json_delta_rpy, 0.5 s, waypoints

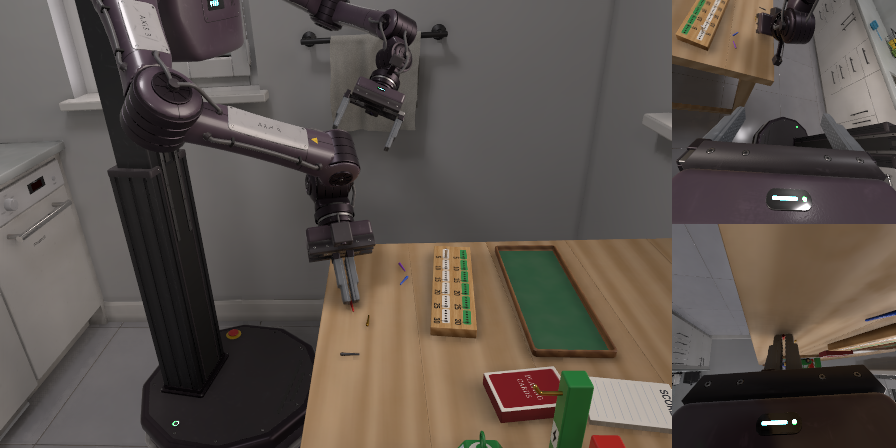R 449 -343 15, 31 -68 -67, 91 41 0, 4. L 402 42 173, -24 -75 -62, -91 -5 40, 110. Camera 619 -1030 489, -23 87 -44, 97 23 -6

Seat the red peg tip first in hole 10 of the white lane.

{"right": {"position": {"x": -0.2, "y": -0.2, "z": 8.0}, "rotation": {"roll": 1.8, "pitch": -2.4, "yaw": -1.5}, "grip": 0.00}, "left": {"position": {"x": 0.8, "y": -0.6, "z": -0.2}, "rotation": {"roll": 0.0, "pitch": -0.1, "yaw": 0.0}}}
